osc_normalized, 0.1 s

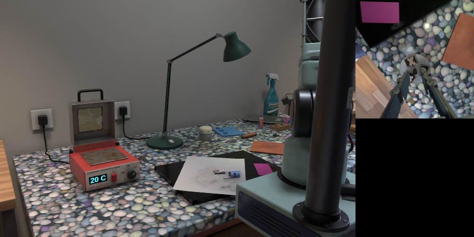R 315 -367 826, 0 0 -100, 94 -33 0, 30. Base. Camera -356 594 1176, 83 -51 -22, -53 -85 0

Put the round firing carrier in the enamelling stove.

[-0.002, -0.012, -0.044, 0.000, 0.000, 0.000, 0.56, 0.000, 0.000, 0.000]
